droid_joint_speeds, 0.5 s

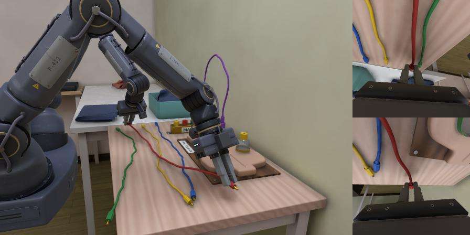R joints -12 42 -16 89 -55 49 -70, 571 -318 50, 22 -49 -85, 95 30 7, 12. L joints -8 35 10 113 -55 77 -21, 375 244 49, -14 57 -81, -97 -25 0, 12. Torso joints 434. Base. Camera 291 -810 363, 27 93 -27, 96 -27 1

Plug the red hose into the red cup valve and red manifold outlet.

[0.28, -0.25, 0.32, -0.35, 0.70, 0.30, -0.36, 1.00, 0.30, -0.38, 0.15, -0.37, 0.45, -0.06, -0.76, 1.00, 0.000, 0.000, 0.000, 0.000]
